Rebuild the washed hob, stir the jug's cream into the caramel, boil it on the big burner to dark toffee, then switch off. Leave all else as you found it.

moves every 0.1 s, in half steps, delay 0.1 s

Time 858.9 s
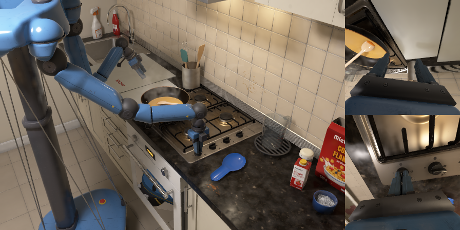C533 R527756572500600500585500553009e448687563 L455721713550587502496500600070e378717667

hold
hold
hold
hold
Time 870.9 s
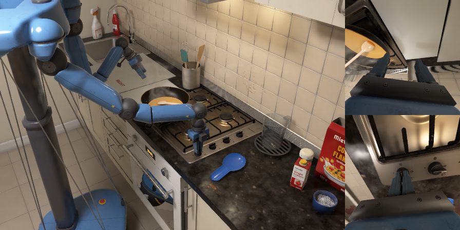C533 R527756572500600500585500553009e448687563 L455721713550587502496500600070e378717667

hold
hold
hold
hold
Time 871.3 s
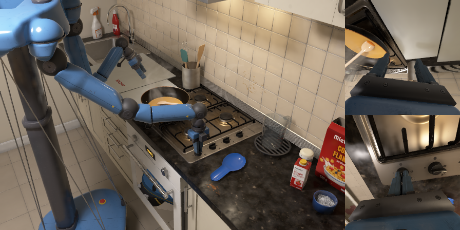C533 R527756572500600500585500553009e448687563 L455721713550587502496500600070e378717667

hold
hold
hold
hold
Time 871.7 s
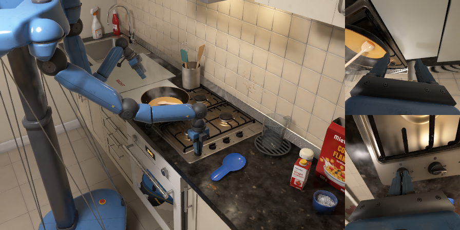C533 R527756572500600500585500553009e448687563 L455721713550587502496500600070e378717667

hold
hold
hold
hold
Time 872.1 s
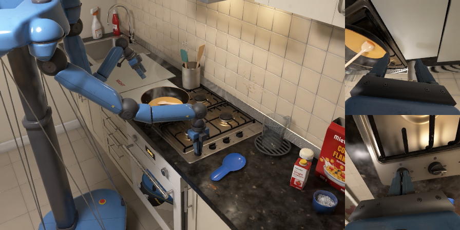C533 R527756572500600500585500553009e448687563 L455721713550587502496500600070e378717667

hold
hold
hold
hold
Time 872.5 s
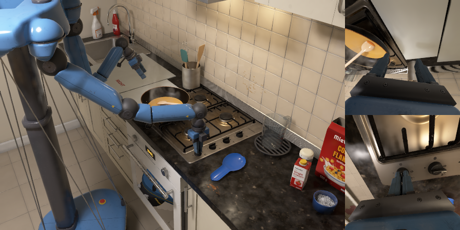C533 R527756572500600500585500553009e448687563 L455721713550587502496500600070e378717667

hold
hold
hold
hold
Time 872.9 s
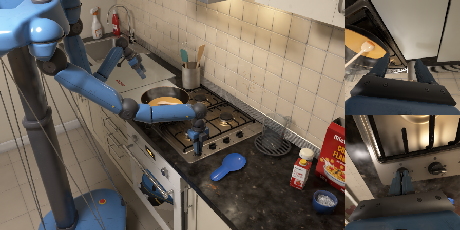C533 R527756572500600500585500553009e448687563 L455721713550587502496500600070e378717667

hold
hold
hold
hold
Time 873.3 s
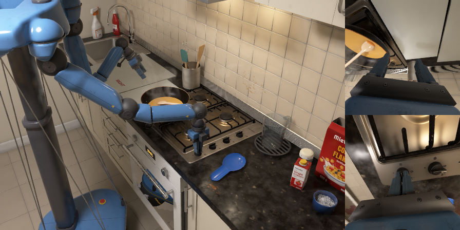C533 R527756572500600500585500553009e448687563 L455721713550587502496500600070e378717667

hold
hold
hold
hold
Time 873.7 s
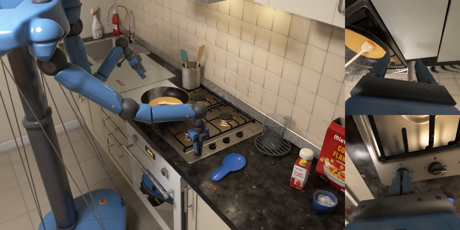C533 R527756572500600500585500553009e448687563 L455721713550587502496500600070e378717667

hold
hold
hold
hold
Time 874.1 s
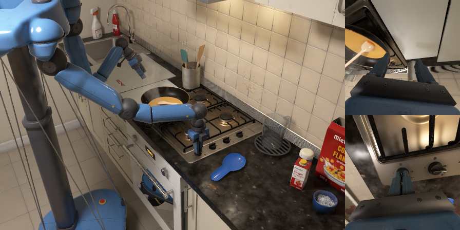C533 R527756572500600500585500553009e448687563 L455721713550587502496500600070e378717667

hold
hold
hold
hold
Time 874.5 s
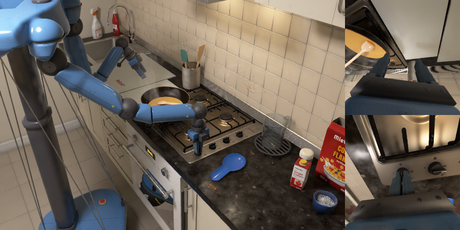C533 R527756572500600500585500553009e448687563 L455721713550587502496500600070e378717667

hold
hold
hold
hold
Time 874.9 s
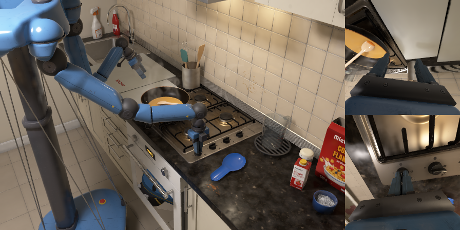C533 R527756572500600500585500553009e448687563 L455721713550587502496500600070e378717667

hold
hold
hold
hold
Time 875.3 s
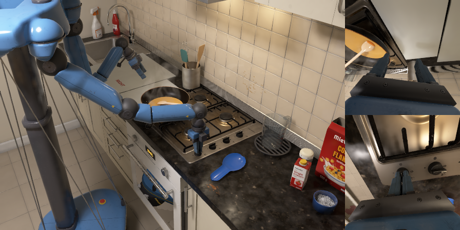C533 R527756572500600500585500553009e448687563 L455721713550587502496500600070e378717667

hold
hold
hold
hold
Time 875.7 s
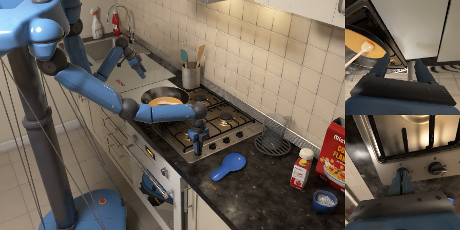C533 R527756572500600500585500553009e448687563 L455721713550587502496500600070e378717667

hold
hold
hold
hold
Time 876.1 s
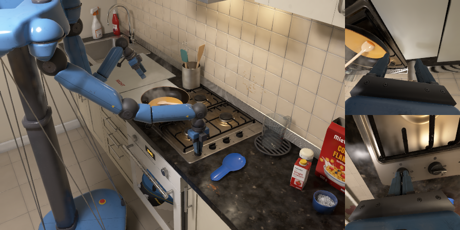C533 R527756572500600500585500553009e448687563 L455721713550587502496500600070e378717667

hold
hold
hold
hold
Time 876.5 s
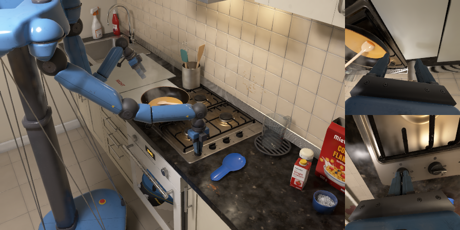C533 R527756572500600500585500553009e448687563 L455721713550587502496500600070e378717667

hold
hold
hold
hold
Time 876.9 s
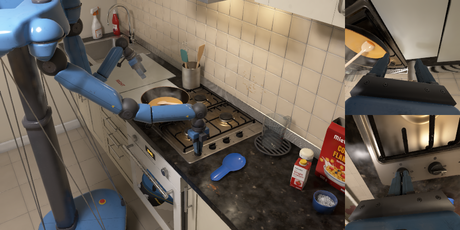C533 R527756572500600500585500553009e448687563 L455721713550587502496500600070e378717667

hold
hold
hold
hold
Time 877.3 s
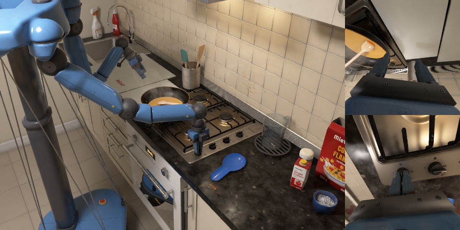C533 R527756572500600500585500553009e448687563 L455721713550587502496500600070e378717667

hold
hold
hold
hold
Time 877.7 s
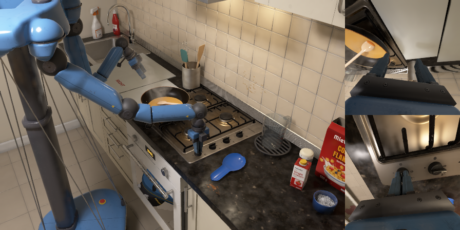C533 R527756572500600500585500553009e448687563 L455721713550587502496500600070e378717667

hold
hold
hold
hold
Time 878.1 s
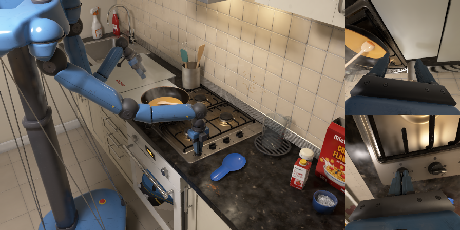C533 R527756572500600500585500553009e448687563 L455721713550587502496500600070e378717667

hold
hold
hold
hold
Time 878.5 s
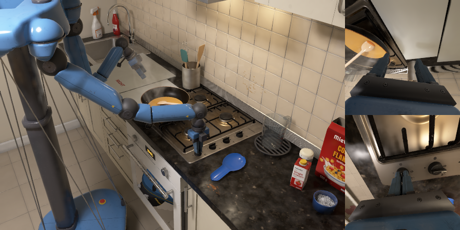C533 R527756572500600500585500553009e448687563 L455721713550587502496500600070e378717667

hold
hold
hold
hold
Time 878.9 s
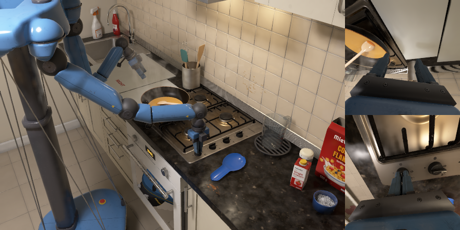C533 R527756572500600500585500553009e448687563 L455721713550587502496500600070e378717667

hold
hold
hold
hold
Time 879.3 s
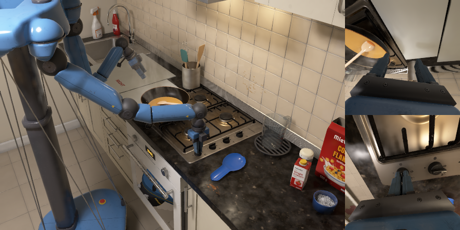C533 R527756572500600500585500553009e448687563 L455721713550587502496500600070e378717667

hold
hold
hold
hold
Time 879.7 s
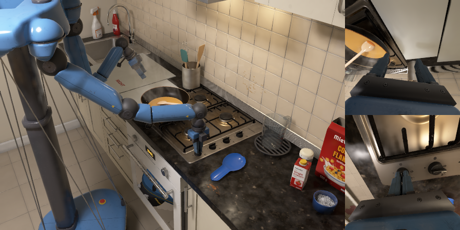C533 R527756572500600500585500553009e448687563 L455721713550587502496500600070e378717667

hold
hold
hold
hold
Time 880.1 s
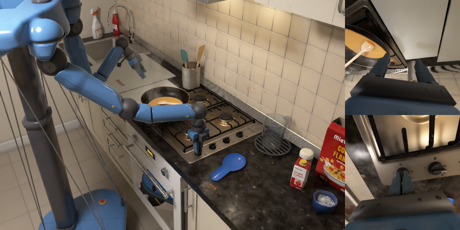C533 R527756572500600500585500553009e448687563 L455721713550587502496500600070e378717667

hold
hold
hold
hold
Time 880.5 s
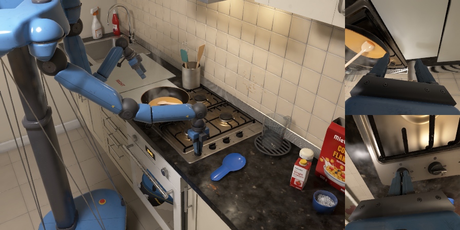C533 R527756572500600500585500553009e448687563 L455721713550587502496500600070e378717667

hold
hold
hold
hold
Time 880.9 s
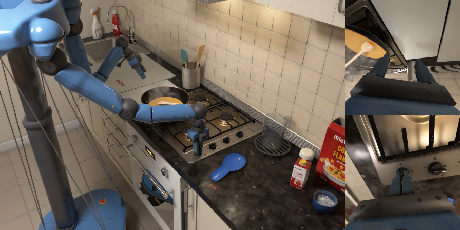C533 R527756572500600500585500553009e448687563 L455721713550587502496500600070e378717667

hold
hold
hold
hold
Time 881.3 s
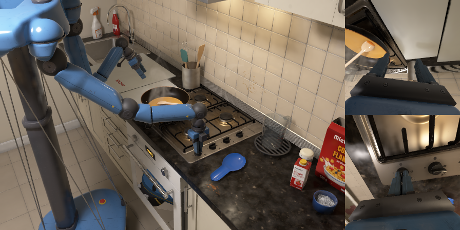C533 R527756572500600500585500553009e448687563 L455721713550587502496500600070e378717667

hold
hold
hold
hold
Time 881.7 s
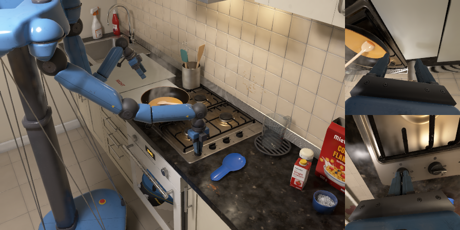C533 R527756572500600500585500553009e448687563 L455721713550587502496500600070e378717667

hold
hold
hold
hold
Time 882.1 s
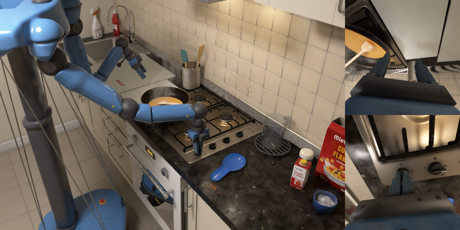C533 R527756572500600500585500553009e448687563 L455721713550587502496500600070e378717667

hold
hold
hold
hold
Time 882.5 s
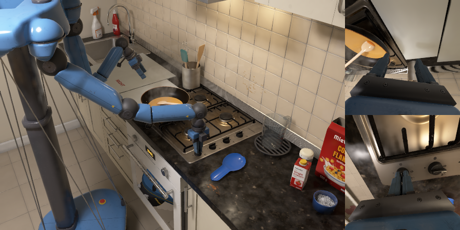C533 R527756572500600500585500553009e448687563 L455721713550587502496500600070e378717667

hold
hold
hold
hold
